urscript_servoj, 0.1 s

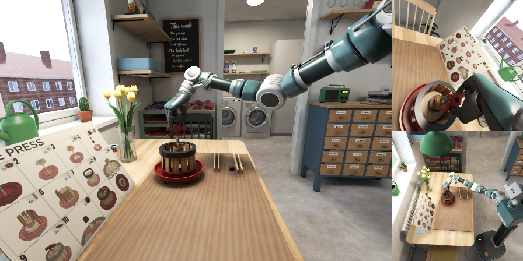R joints 23 56 25 53 67 -86 -62, 459 -636 968, 1 0 -100, 94 35 1, 11, tips 15 28 124, 16 65 125, 7 45 63, -10 43 56, -22 42 51. Torso joints 769. Base. Camera 595 99 1136, -28 -93 -24, -96 29 -1
servoj([0.3950, 0.9782, 0.4397, 0.9336, 1.1609, -1.5049, -1.0907])
rq_move(224)
set_thumb([0.015, 0.028, 0.124])
set_index([0.016, 0.065, 0.125])
set_middle([0.007, 0.045, 0.063])
set_ring([-0.010, 0.043, 0.056])
set_little([-0.022, 0.042, 0.051])
set_torso([0.769])
set_base([0.000, 0.000, 0.0000])

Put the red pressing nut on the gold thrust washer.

servoj([0.3773, 0.9716, 0.4499, 0.9575, 1.1620, -1.5053, -1.0773])
rq_move(255)
set_thumb([0.020, 0.068, 0.105])
set_index([0.023, 0.026, 0.104])
set_middle([0.007, 0.045, 0.062])
set_ring([-0.010, 0.044, 0.055])
